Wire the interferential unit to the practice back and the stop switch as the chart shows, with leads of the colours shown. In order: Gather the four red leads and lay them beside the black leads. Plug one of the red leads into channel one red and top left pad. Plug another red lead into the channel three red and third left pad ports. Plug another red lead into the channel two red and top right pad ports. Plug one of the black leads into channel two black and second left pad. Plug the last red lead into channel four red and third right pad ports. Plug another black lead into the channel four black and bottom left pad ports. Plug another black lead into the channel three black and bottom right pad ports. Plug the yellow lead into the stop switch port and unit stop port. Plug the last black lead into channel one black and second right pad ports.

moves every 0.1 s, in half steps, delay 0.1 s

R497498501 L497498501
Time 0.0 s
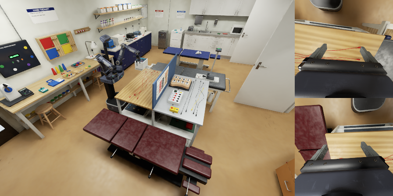C540 R371765666500600500538500592110e309684710 L450765819500600500538500592110e383686854

B504502499
B515506498
B529512496
B541516493
B549519492
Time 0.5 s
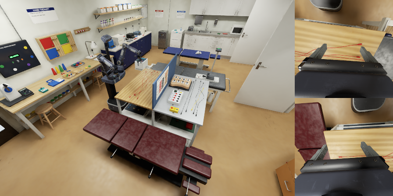C540 R378765666500600500539500592110e316684710 L460765818500600500539500592110e391686853

B550520492
B547519492
B540516494
B530512496
L496498501 B516506497
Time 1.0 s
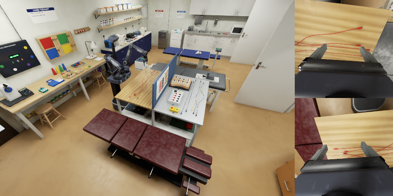C540 R403765664499600500542500591110e341684710 L488765813500600500542500591110e420686850

hold
hold
R498500499
hold
hold
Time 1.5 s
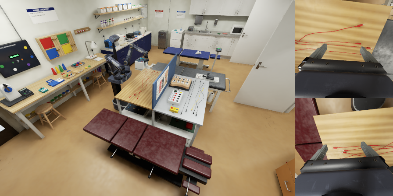C540 R404765663500600500542500591110e345684710 L490765812500600500542500591110e424685850

hold
hold
R508506496499492502460 L512506508502510501460
R519514492499484504460 L527514513504520501460
R531520487498478506460 L540522519508528502460
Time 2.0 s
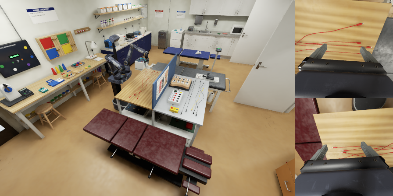C540 R406766663499600500538501592110e346684709 L492766813500600501547499588109e426686849

R535522482498474508500 L547524523508534502460
R535526482498470508500 L550524527508536502460
R535526482498470508460 L550526527510536503460
R535524482498472508460 L549526524510536503460
R535524482498472508460 L551524525508536502473
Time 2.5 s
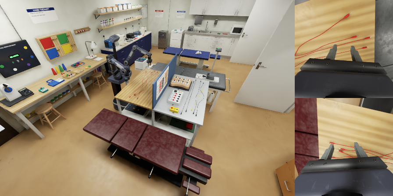C540 R416773657492600497513504599059e357688701 L506773819498600509573495568037e438692846

R535526482498472508466 L551524525508536501500
R537526482496470507500 L551526525508536501500
R535524484498472506500 L550524522508536502500
R533524483498472506500 L551526525510536503500
R533528481498472508500 L549528524508536501500
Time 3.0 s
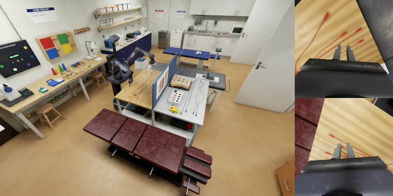C540 R426781652486599492485505599018e369695695 L521781826500598517592493539017e449700843

R533530483498472508500 L548530522508536501500
R532532485498472508500 L547532523508538501500
R532534485498470508500 L546536521508536502500
R531538483496468507500 L544540520510536503500
R531544483496466507500 L540542519510536501500
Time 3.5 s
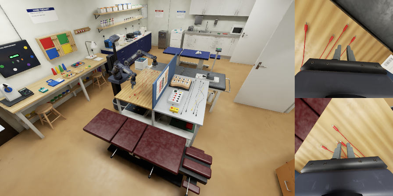C540 R435790647481597486458505590018e381703690 L535790832505597524600494504017e459711841

R528548484498466508500 L534546517508538501500
R523550486497466510500 L531550514508536502500
R519552487497466510500 L529552514508536502500
R518552489498466508500 L528552511508536502500
R516544490498472506500 L522544511508530501500
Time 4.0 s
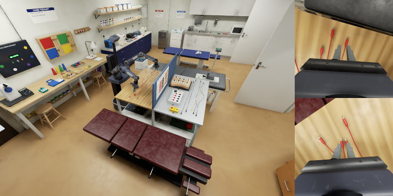C540 R443804643479595477431502572018e390713687 L544804836512595529595498469017e466721839

R511534493498478506500 L517532507506524500500
R505516497497488503500 L507514504502512501500
L501504503500504500500
R497498501
hold
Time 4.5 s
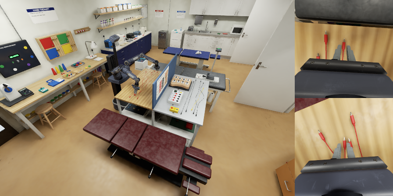C540 R445810642479594473421500562018e394717686 L548810837515594531590500456017e468727839

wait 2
R497498501 L496496501
R497496501
hold
R497498501
hold
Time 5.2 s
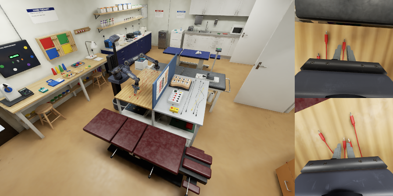C540 R445810642479594473421500562018e394717686 L547810837515594531590500456017e468726839

hold
R499524502500502500500 L498524499
R499548504500504500500 L500548500
R499546502 L499544502
R497526501 L497526501
R496512501 L497512501
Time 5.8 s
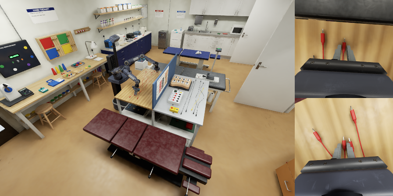C540 R446818642478594473423500563017e397721685 L548818837515594531590500456017e470730839

R495510503
L497504501
R495508503502500501483 L497504501500500500483
hold
hold
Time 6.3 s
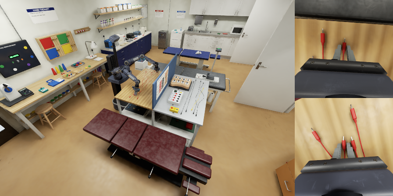C540 R445819642478594473422500563018e397722685 L548819837515594531590500456017e470731839

hold
R496504499
hold
hold
hold
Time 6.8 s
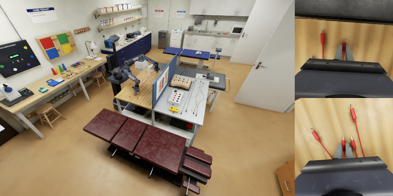C540 R445819643478594473422500563011e397722685 L548819837515594531590500456011e470731839

R496486499 L496484499
R496462499 L493462496
R494428498 L488428492
R491410495 L480412490
R483420480500492500500 L462420482
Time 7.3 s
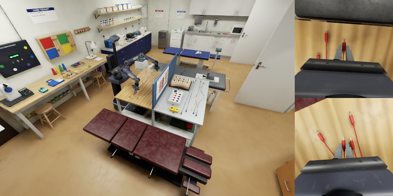C540 R445809642478594473422500563011e394718686 L546809836515594531590500456011e468726839

R472442462500482500500 L445440474
R464470449500474500500 L436468471500496500500
R461492445500470500500 L432492470
R470530457500476500500 L441530475e487484500
R481558473499486497500 L458558480499498502500e508508496
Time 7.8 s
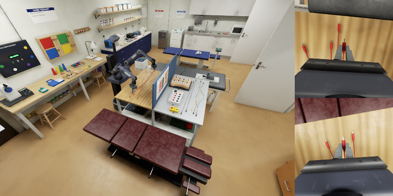C540 R436799630484594470411500546011e385711685 L531799828516594531590499457011e458710840

R492562491 L477562486e516520490
R497542501500498500500 L494544494e516520490
R499524504 L496526499e510514495
Le504506499
hold
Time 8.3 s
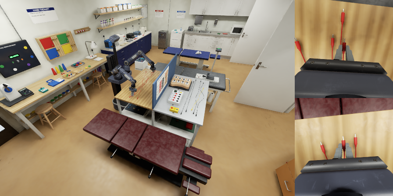C540 R435811628486594469409500542011e385716681 L527811826514594531591500458011e460713838

hold
R462506515 L467504523
R429512526e458468501 L440512544
R440514519 L451516537
R475518507 L480518517
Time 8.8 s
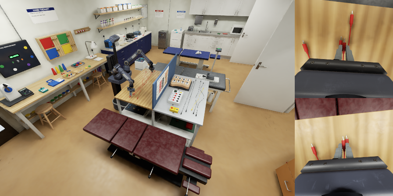C540 R426813631486594469409500542011e380712682 L519813832515594531591500458011e457709842

R494514500 L496516505
R498506499500502500510 L499508504500502500510
R497498501500502500504 L497500503501502498504
R497500501500500500500
R497510495 L501508504
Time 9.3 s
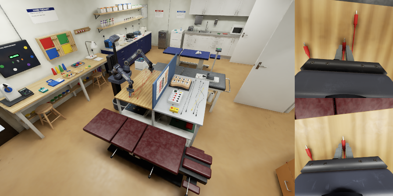C540 R424816632485594469410500543018e379712681 L518816833515594531590500457011e457709843

R494518492 L503518509
R495514494 L503516509
hold
R498500499
R498498499498500499485 L497498501500500500485
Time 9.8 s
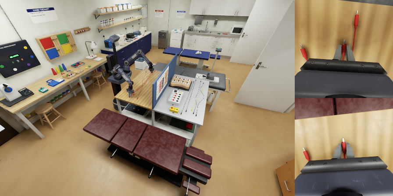C540 R424819630485594469409500542015e380714680 L519819834515594531590500457015e458710843

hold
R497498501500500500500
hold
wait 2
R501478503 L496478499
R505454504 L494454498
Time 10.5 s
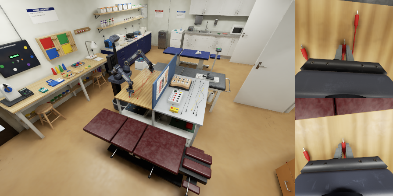C540 R423819630485594469409500542011e380714680 L518819834515594531590500457011e458710843

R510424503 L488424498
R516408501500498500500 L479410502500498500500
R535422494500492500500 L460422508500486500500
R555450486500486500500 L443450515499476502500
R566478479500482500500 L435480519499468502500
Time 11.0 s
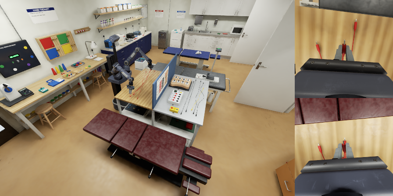C540 R429800630487594468408500540012e377707684 L513800835514594531592499461011e448700846

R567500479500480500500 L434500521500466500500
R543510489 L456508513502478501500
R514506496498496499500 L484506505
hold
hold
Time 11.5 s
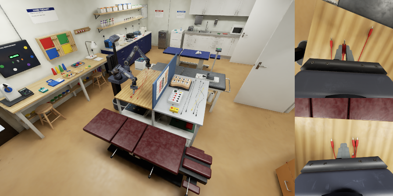C540 R442799626490594467404500528000e385714682 L501799838507594534598500482011e442695847

hold
hold
R459514497500508500513
R422532494500516500500 L497498501
R418548499500520500500
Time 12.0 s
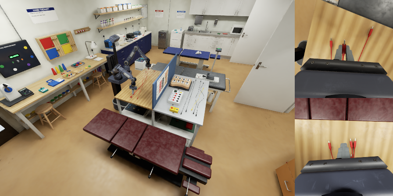C540 R436801625489594467405500532000e383713682 L501799838506594534598500481011e442695847

R435556507500518500500
R462538507500512500500
R486512504
hold
hold
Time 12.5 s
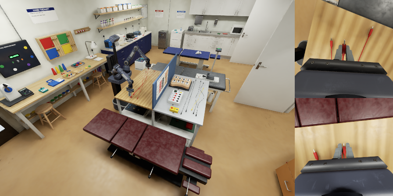C540 R425811626485594469410500543013e379712681 L501799838507594534598500481011e442695847

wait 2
R495518494
R494536487
R495536490
R497526497
R499514502
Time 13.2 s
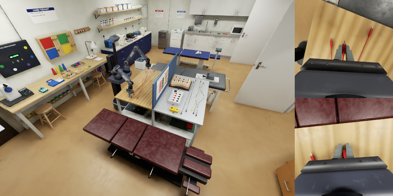C540 R424817624485594469410500543013e380715679 L501799838507594534598500481011e442695847

hold
hold
R497498501501500498487
hold
hold
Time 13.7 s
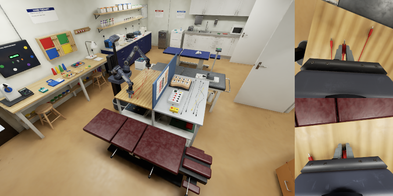C540 R424819624486594469410500543013e381716678 L501799838507594534598500481011e442695847

hold
hold
hold
R487498506
R477498512
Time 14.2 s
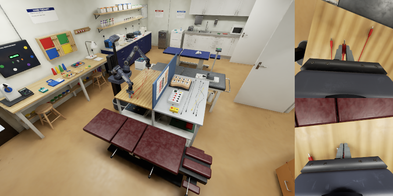C540 R424819624486594469409501543002e380716678 L501799838507594534598500481011e442695847

R475498513
R477498512
R483498507
R492500504500500500518
hold
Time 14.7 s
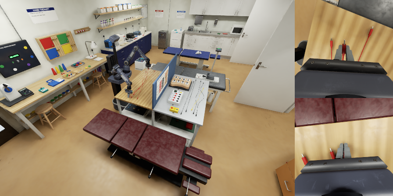C540 R418819626486594469410501543002e377713679 L501799838507594534598500481011e442695847

hold
R498498499
hold
hold
R499494502
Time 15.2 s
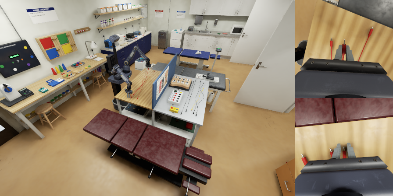C540 R418819626486594469409501543020e377713679 L501799838507594534598500481011e442695847

R499474502
R503454503500498500500
R522460509500486500500
R546478515500474500500
R558486516499470502500
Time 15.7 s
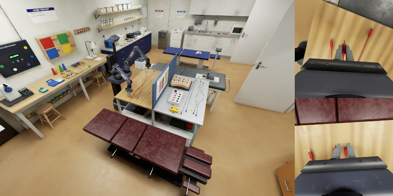C540 R422812627488594468407501536020e376710681 L501799838507594534598500481011e442695847

R554490515499470502500
R530494510500482500500
R509496505
hold
hold
hold
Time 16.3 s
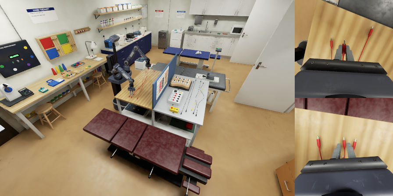C540 R431810630493594466402500520020e379711682 L501799838507594534598500481011e442695847

R497524501
R497546501
R497542501500502500500
R499526502
R500512500
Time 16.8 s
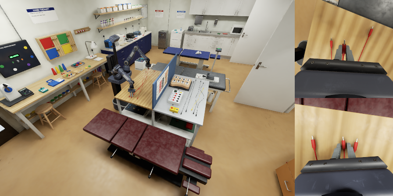C540 R431818630493594467402500521020e381714680 L501799838507594534598500481011e442695847

hold
R497500501
R497500501500500500480
hold
hold
hold
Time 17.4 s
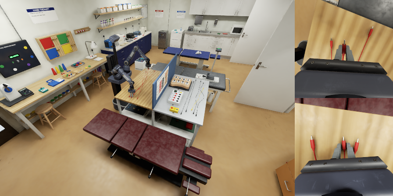C540 R431819630493594466402500521012e382715680 L501799838507594534598500481011e442695847

hold
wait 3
R492474506
R484454512500506500500
R474462515501518498500
R465484518500530500500
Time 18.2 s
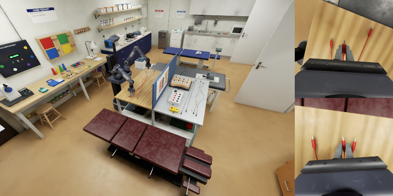C540 R430814631492594467403500522011e380711682 L501799838506594534598500481011e442695847

R465500516500532500500
R471508512500526500500
R481514507500514500500
R493514502
R498510499
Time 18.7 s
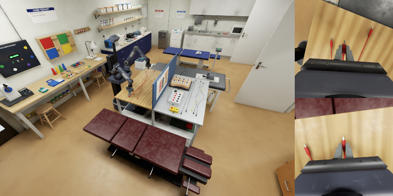C540 R422814634485594469410500544011e379709683 L501799838507594534598500481011e442695847

R498504499500500500510
R499500502500500500504
R497500501
R497508497
R494518492
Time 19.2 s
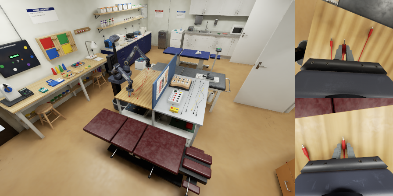C540 R422816634485594469410500544021e379710683 L501799838507594534598500481011e442695847

R495516494
R497506497
hold
R498500499500500500485
hold
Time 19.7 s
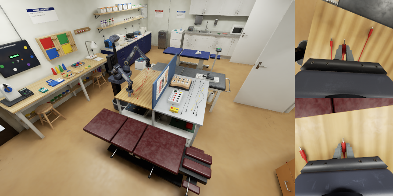C540 R422819633485594469410500544015e380712682 L501799838507594534598500481011e442695847

R499498502
hold
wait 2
R502468501
R506436500 L496498501500498500500
R517412499 L493500502
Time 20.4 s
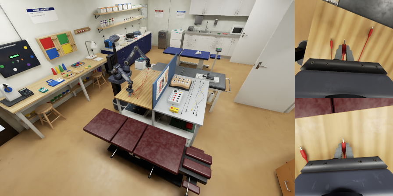C540 R422817633485594469410500544011e379710682 L501799838506594534598500481011e442695847

R532406493500498500500 L493500502500498500500
R559434479500486500500 L491502501500496500500
R586470469500474500500 L489506501500496500500
R588512469500474500500 L490522499500496500500
R576540474498480499500 L487538500498494499500
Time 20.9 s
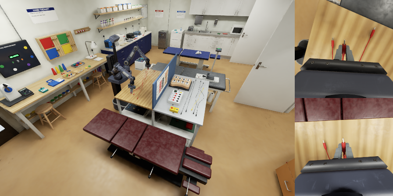C540 R435798628488594469406500535011e381710684 L499800838505594534599500484011e442695847

R544560487498488499500 L489550501
R512562502e518538485 L493552502
R499540504 L495534503
hold
hold
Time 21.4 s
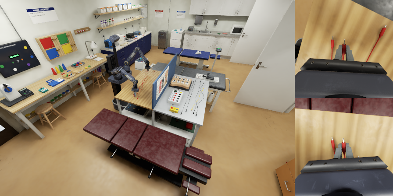C540 R446811625491594467403500525011e390721680 L497812838505594534599500487011e447699845

R497500501
R497500501
R511502497 L486500504
R545506483500496500500 L451506516
R558512476 L434514521
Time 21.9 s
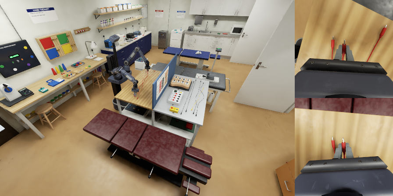C540 R447812625491594467403500525011e390723680 L496812839505594534599500487011e447699845

R536518484498498499500 L457518516
R513518492 L482516509
R501508496 L494510505
R498502499501500498510 L497504503500500500510
R497500501500500500503 L497500501500500500503
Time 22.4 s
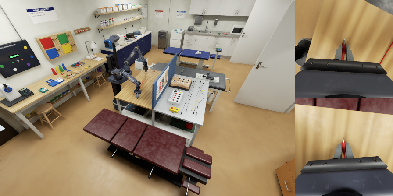C540 R456816621492594466403500523011e398733680 L487816842505594534599500487011e444697846

R497504501500500500500 L499504504
R498512499 L501514504
R497518497 L498518506
R499512497 L499512504
R498502499
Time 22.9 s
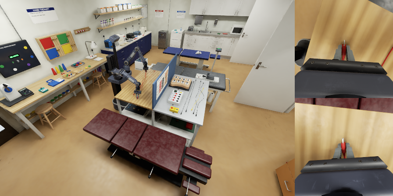C540 R456819620492594467403500523014e398735679 L487818843505594534599500487014e446698846

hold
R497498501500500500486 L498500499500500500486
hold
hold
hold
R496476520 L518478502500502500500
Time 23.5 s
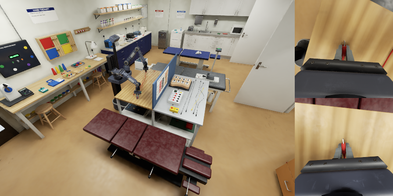C540 R456819620492594467403500523012e398735679 L487819843505594534599500487011e446699846

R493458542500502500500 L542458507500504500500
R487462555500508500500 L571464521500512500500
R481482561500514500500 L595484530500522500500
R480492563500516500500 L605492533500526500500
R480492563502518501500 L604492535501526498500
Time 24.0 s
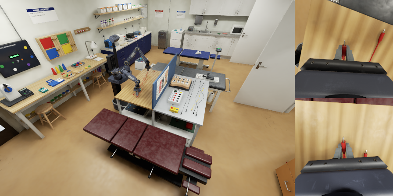C540 R453813631491594467404501529012e395724683 L502813846507594533597501478011e448701848

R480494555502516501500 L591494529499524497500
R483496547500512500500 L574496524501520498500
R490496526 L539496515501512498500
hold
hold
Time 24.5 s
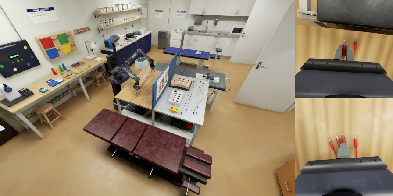C540 R449811644487594468408501540000e394716687 L524812853513594531591501459011e455709851

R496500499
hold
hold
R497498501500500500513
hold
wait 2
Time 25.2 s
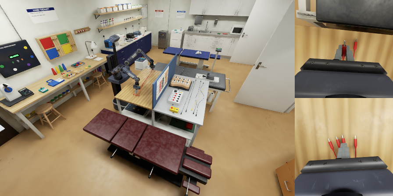C540 R449811644487594468408500540000e394716687 L524812853514594531591500459011e455709851

hold
hold
R497500495500498500500
R489504469500488500500
R479510447500478500500
